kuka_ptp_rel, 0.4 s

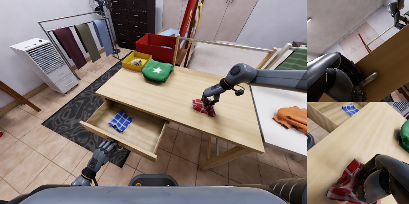R joints 92 86 -119 89 -46 51 111, 512 -332 827, -16 -24 -96, 38 88 -29, 0, tips 17 44 121, 25 59 124, 6 57 124, -13 53 121. L joints -53 18 -11 108 -24 44 29, 312 219 701, 74 -36 -57, -52 23 -82, 22, tips 17 -27 124, 25 -66 125, 6 -66 125, -14 -66 121. Torso joints 560. Base. Head 0 50. Camera 127 0 1311, 64 0 -77, 0 -100 0

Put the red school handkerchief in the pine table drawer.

R: PTP_REL {A1 -2.11, A2 1.70, A3 0.78, A4 0.14, A5 2.93, A6 -0.70, A7 -3.66}
L: GRIP(22.5)
